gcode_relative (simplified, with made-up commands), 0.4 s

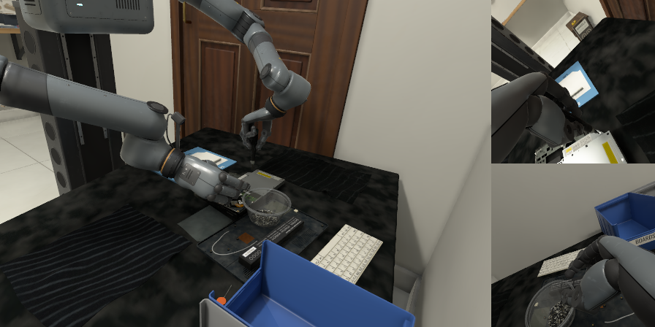R 552 -1 627, 30 81 -50, 94 -35 1, 8, tips 17 29 123, 25 63 125, 6 44 75, -13 40 66. L 422 256 612, -1 -4 -100, 100 4 -2, 8, tips 16 -34 123, 25 -58 124, 6 -59 124, -14 -43 56. Base. Camera 883 -468 960, -50 74 -44, 81 59 7

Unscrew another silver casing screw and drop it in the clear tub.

T2 G91 G1 X-2.8 Y-0.4 Z-0.4 A0.3 B0.0 C45.6 S0.0
